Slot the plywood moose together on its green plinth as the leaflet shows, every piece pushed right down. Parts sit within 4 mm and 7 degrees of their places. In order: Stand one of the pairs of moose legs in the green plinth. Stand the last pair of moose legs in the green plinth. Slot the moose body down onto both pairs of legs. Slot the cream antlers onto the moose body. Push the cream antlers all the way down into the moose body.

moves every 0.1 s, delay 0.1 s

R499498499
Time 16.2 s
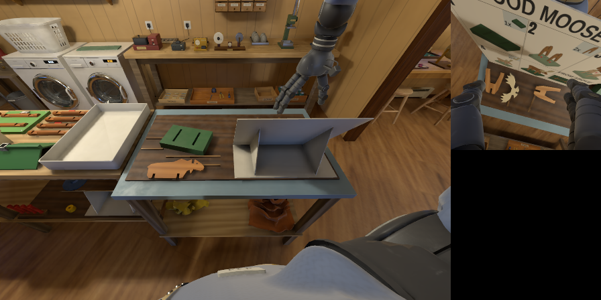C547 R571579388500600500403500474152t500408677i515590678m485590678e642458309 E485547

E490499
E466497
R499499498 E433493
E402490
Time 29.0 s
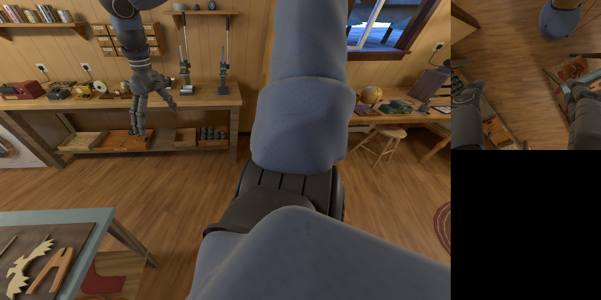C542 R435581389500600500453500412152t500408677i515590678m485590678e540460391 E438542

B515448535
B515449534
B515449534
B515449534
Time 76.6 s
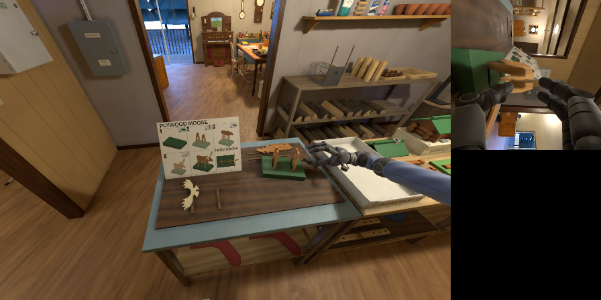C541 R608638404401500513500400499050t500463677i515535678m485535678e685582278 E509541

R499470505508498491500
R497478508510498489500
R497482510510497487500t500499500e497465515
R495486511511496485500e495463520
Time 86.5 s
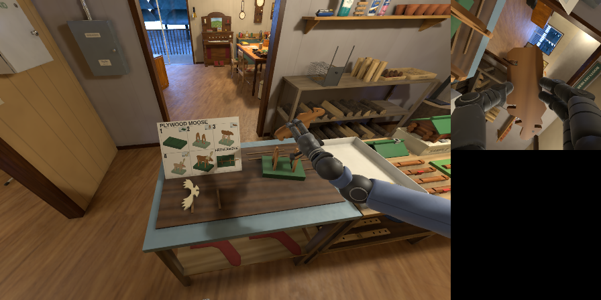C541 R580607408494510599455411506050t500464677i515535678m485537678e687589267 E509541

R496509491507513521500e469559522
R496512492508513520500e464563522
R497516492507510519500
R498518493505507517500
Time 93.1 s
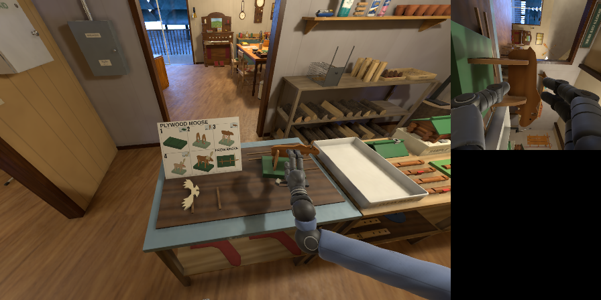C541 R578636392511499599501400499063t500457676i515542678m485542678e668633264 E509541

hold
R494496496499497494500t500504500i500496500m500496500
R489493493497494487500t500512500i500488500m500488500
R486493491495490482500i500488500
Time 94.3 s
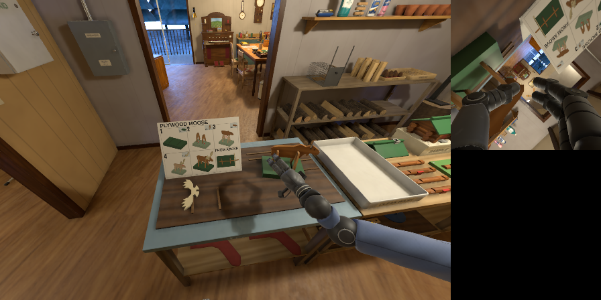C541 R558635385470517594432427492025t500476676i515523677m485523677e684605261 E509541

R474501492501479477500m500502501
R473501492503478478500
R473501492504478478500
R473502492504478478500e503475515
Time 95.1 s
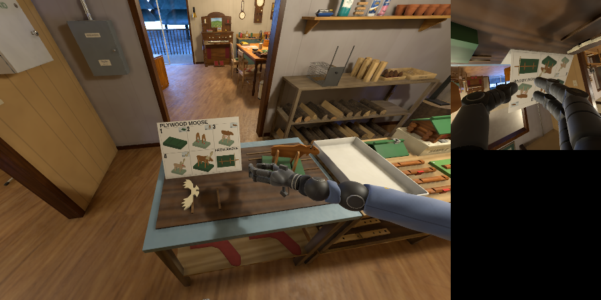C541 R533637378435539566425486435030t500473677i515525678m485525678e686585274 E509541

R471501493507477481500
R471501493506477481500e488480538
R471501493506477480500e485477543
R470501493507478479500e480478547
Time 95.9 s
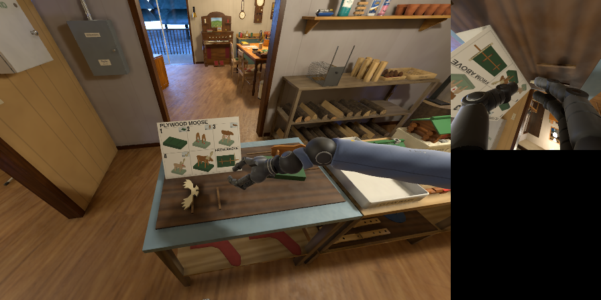C541 R510639372434567535481530406030t500473677i515525678m485525678e672571307 E509541

R469502492507481478500
R468502493506480478500e443462557
R468502493506480478500e439469555
R468502492506480479500
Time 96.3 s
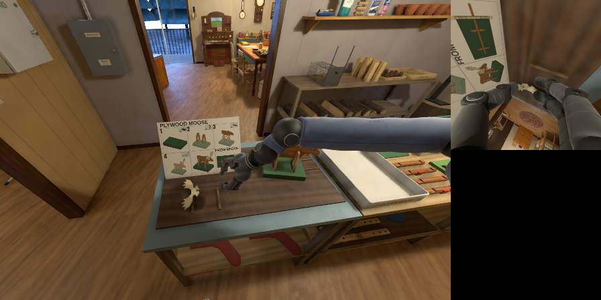C541 R496642368451584524525540412030t500473677i515525678m485525678e644554338 E509541

R469503492505479480500
R469503493503479480500
R469504492502479481500
R469504492502478481500
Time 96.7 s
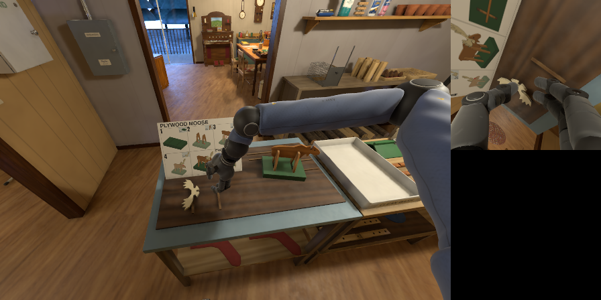C541 R485644365468593517558534426030t500473677i515525678m485525678e622545351 E509541

R470504493501478482500
R469504493500478482500
R469505492499477482500
R469505492497476482500e420479509
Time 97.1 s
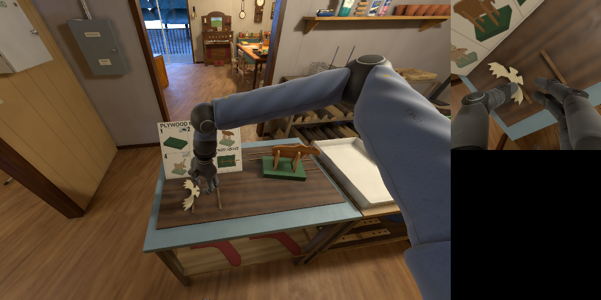C541 R471647362491599510588512455030t500473677i515525678m485525678e581532363 E509541

R469506492496476483500
R471506493495478484500e423477498
R475507494495481486500e425466490
R478508495496486490500e437466487
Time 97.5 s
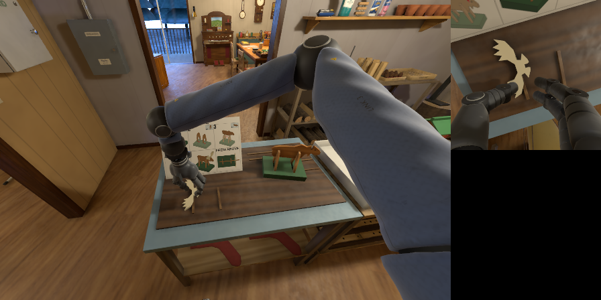C541 R460649359513599503598488487030t500473677i515525678m485525678e548520362 E509541

R481511494498492495500e453478488
R488508496e474490493
R496503498500499500500e491496497
R500499500
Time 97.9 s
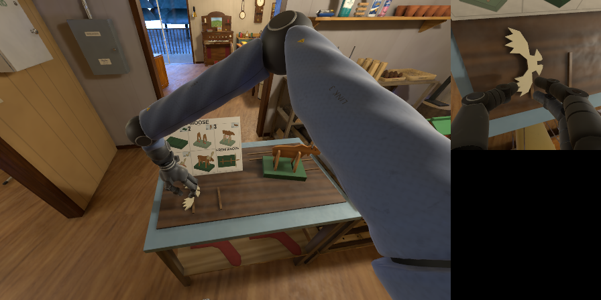C541 R455653358518598503598482495030t500473677i515525678m485525678e534513358 E509541

hold
hold
hold
hold
R501500499
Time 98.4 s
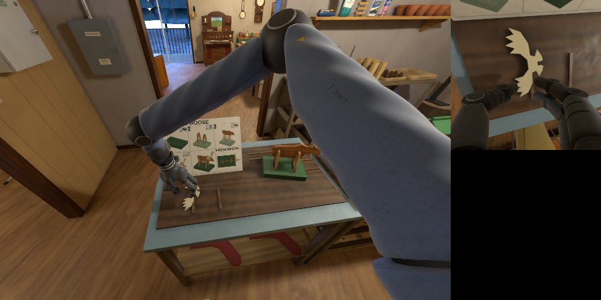C541 R455653358517598503598483495030t500473677i515525678m485525678e534513358 E509541

hold
hold
hold
R499504496
R499511494
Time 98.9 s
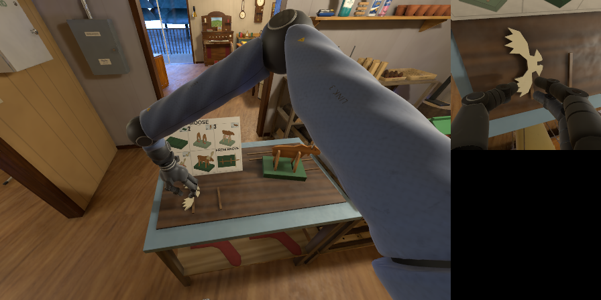C541 R455653358517598503598483495030t500473677i515525678m485525678e534514358 E509541

R500515495500500499500
R501515497
R502513498
R502511499
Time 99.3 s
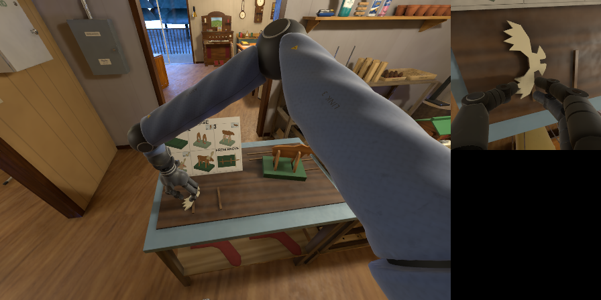C541 R456660356518598502598482495030t500473677i515525678m485525678e532518359 E509541

R501508499
R501506499
hold
R500500499
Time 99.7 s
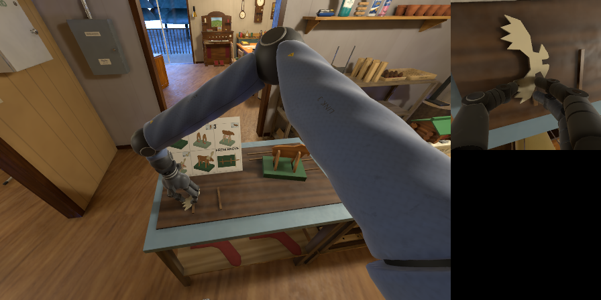C541 R456663356518598503598482495030t500473677i515525678m485525678e532520360 E509541

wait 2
Rt500506500i500495500m500495500
hold
Rt500506500i500495500m500495500
Rt500506500i500495500m500495500
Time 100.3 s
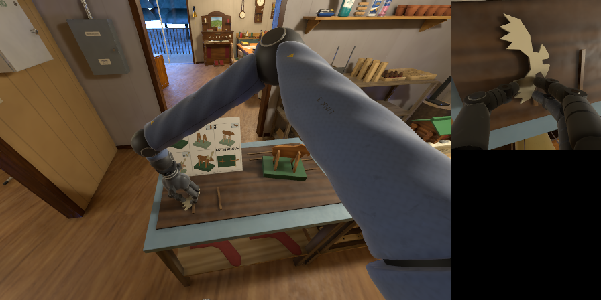C541 R456664356518598503598482495022t500478677i515522678m485522678e532520360 E509541

Rt500506500i500495500m500495500
Rt500503499i500498500m500499500
Rt500512495i500492497m500492497
Rt500521491i500485494m500485494
Rt500527486i500479491m500480491
Rt500527487
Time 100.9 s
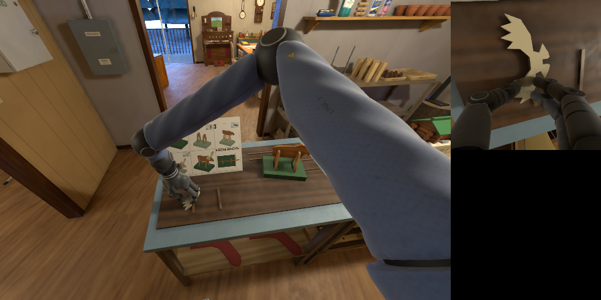C541 R456663356518598503598482495020t500479677i515522679m485520679e532520360 E509541

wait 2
R502490500
R505480500501500502500
R513471501502501506500t500522490i500483493m500484493
R521467503502502510500t500520491i500485494m500486494e556478501
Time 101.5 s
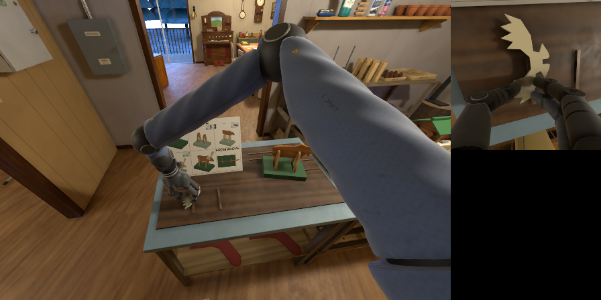C541 R458658356516599504599484494020t500479677i515522679m485520679e540515360 E509541

R529467505501503512500t500521491i500484494m500485494e567473497
R533469506501504513500t500523490i500482493m500482493e576479495
R534472505501504513500t500522490i500483493m500483493e580488493
R534475506501504513500t500524489i500481493m500481493
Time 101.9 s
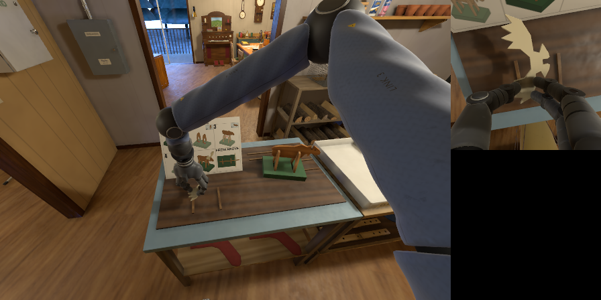C541 R468646359501600506600500490020t500479677i515522679m485520679e561507359 E509541

R533478506501503513500t500520491i500485494m500485494
R534479506501503512500t500522490i500483493m500483493
R535480507500503512500t500524489i500481493m500481493
R535481507500503512500t500523490i500482493m500482493
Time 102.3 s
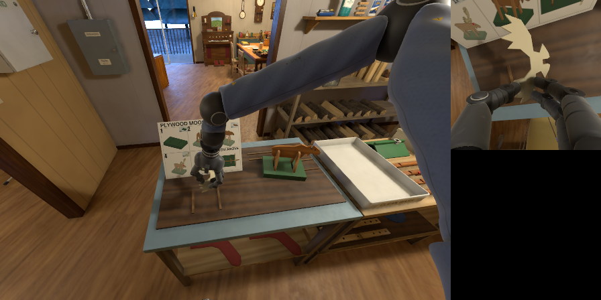C541 R484635362480598508597521485020t500479677i515522679m485521679e604507350 E509541

R536483507500503512500t500521491i500484494m500484494e577513470
R535483507500503512500t500519492i500485494m500485494e573514466
R535483507500503512500t500520491i500484494e573518462
R536484507500503513500i500485494e571522457
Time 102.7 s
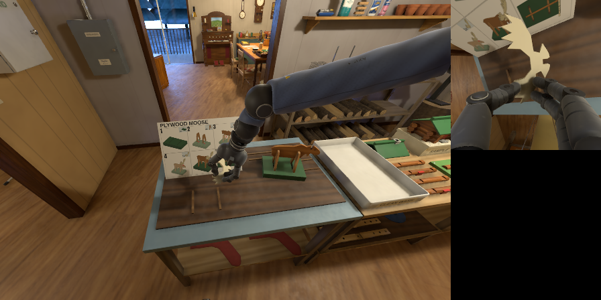C541 R499628366463592510590538480020t500479677i515522679m485521679e635512337 E509541

R537485507500502513500
R538486507500502513500i500484494m500484494
R539486508500502513500t500519492i500485494m500485494
R541485508500502513500t500520491i500484494m500484494e553527446
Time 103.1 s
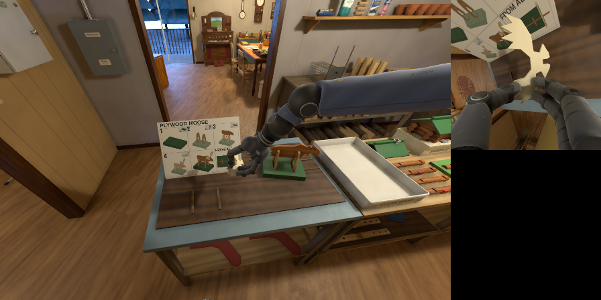C541 R513622369449585512582553478020t500479677i515522679m485521679e655520322 E509541

R542485508500502514500t500519492m500485494e549526443
R545485510499502515500e546528441
R548485510499501516500t500522490i500483493m500483493e540529441
R552485511500501517500t500520491i500484494m500484494e534528441
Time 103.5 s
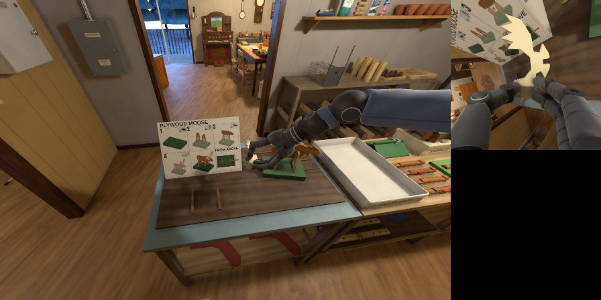C541 R532616374433573513569568475020t500479677i515522679m485521679e676531298 E509541

R554486512500501517500t500522490i500483493m500483493
R555487512501500517500t500524489i500481492m500481492
R555488512501500518500t500526487i500479491m500479491
R555489512502499518500e512523464
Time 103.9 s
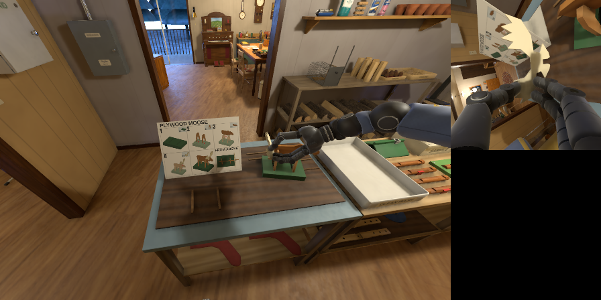C541 R555610379417554514550583475020t500479677i515522679m485521679e689542275 E509541

R555490513502499518500e509519472
R554491513502499518500e507520479
R554494512502499517500e504521485
R552497512502499517500e502522492
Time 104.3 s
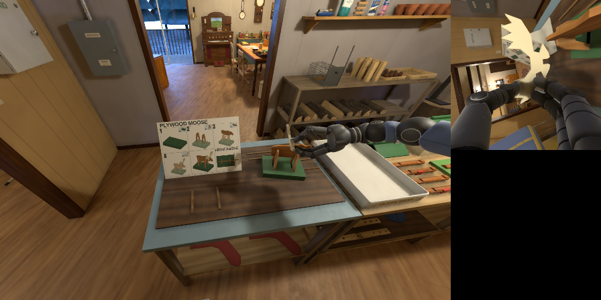C541 R580605385406530514526594478020t500479677i515522679m485521679e693550262 E509541

R548498512502499517500
R543503511502499514500
R537507509501499512500
R525510506
